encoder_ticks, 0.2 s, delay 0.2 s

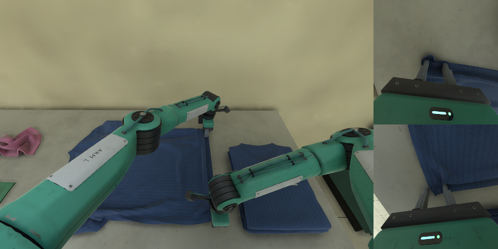R joints 69 33 -111 131 54 -78 14, 316 -100 819, 0 0 -100, 100 1 0, 37. L joints 74 -16 -101 25 88 -72 -47, 719 -103 817, 3 0 -100, -100 0 -3, 36. Torso joints 684. Base. Head 0 46. Camera 137 -2 1476, 69 0 -72, 0 -100 0
2835,2423,780,3538,2668,1156,2211,37,2889,1868,902,2330,3047,1229,1508,36,684,0,0,2048,2047,2569

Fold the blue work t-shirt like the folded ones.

2827,2423,776,3545,2656,1154,2221,47,2881,1837,911,2256,3052,1231,1463,48,684,0,0,2048,2047,2569
